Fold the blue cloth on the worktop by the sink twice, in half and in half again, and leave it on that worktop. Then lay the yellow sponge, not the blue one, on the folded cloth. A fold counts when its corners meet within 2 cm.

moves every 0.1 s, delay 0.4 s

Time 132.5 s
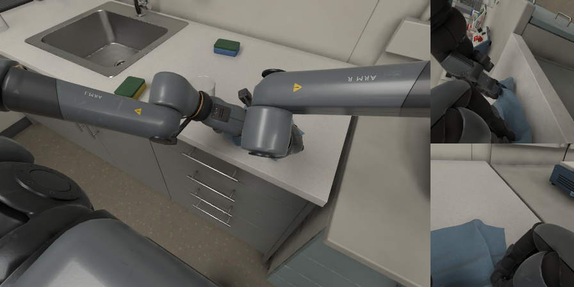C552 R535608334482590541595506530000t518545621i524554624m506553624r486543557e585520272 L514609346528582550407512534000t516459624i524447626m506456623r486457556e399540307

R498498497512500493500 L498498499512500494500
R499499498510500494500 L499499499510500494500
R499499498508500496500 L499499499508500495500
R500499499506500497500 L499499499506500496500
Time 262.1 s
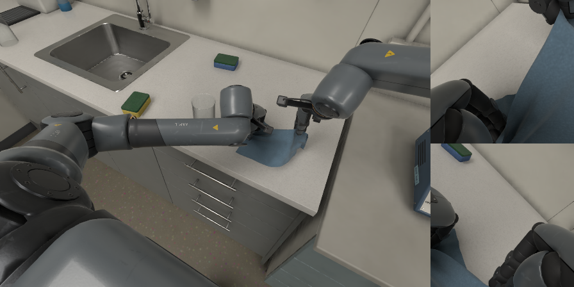C552 R557609350499600498529503596000t515537625i524547624m506547625r486543556e601524262 L530632365499600499446499416011t517469623i524442624m506440624r487460566e429583321

L499505500499500500500t500495500i500504500m500505500
R501500501 Lt500495500i500504500m500505500
Lt500494500i500504499m500505500
Lt501493500m500505500
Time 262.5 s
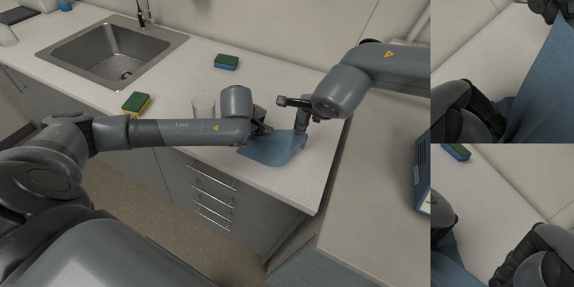C552 R557609350499600498530502595000t515537625i524547624m506547625r486543556e601524263 L530632365499600499446499416004t516467624i524447624m506445624r487460566e429583321

hold
L499506501499499501500t502486496i500506498m500506497r500500499
L499506500t503475491i499512496m500511494r500500497
Lt504467485i499517493m500514491
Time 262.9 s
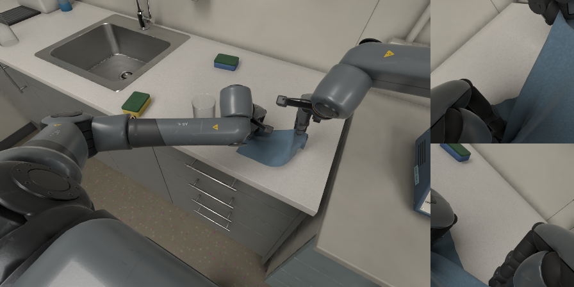C552 R557609350499600498530502595000t515537625i524547624m506547625r486543556e601524263 L530632364499600498446498416000t516465625i524450624m506449625r487460566e429583321

L499505500r500500497
Lr500500497
Lm500514492r500500497
Lr500500497
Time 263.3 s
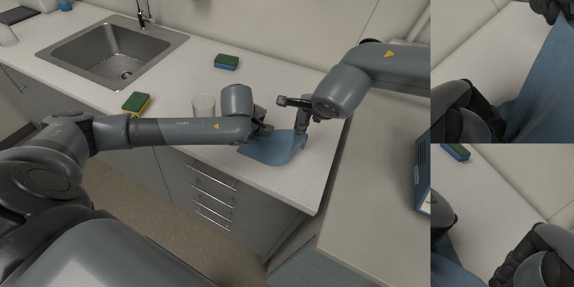C552 R557609350499600498530502595000t515537625i524547624m506547625r486543556e601524263 L530632364499600498446497416000t516464625i524451625m506451625r487460564e430583322

Lr500500497
hold
Lr500499498
hold
